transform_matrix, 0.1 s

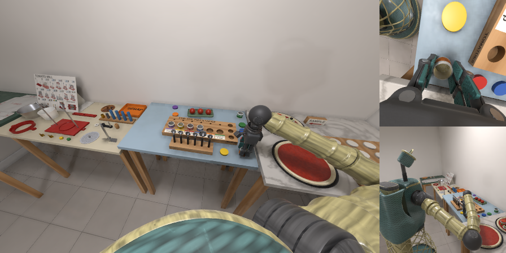R 403 -483 41, 0 0 -100, 82 -57 0, 39. Base. Head -24 41. Camera 127 -35 590, 69 -31 -66, -41 -91 0
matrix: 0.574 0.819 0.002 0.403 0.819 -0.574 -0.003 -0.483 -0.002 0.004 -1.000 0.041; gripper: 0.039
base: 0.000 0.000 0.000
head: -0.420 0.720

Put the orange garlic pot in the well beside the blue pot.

matrix: 0.573 0.819 0.003 0.416 0.819 -0.573 -0.005 -0.478 -0.002 0.005 -1.000 0.064; gripper: 0.035
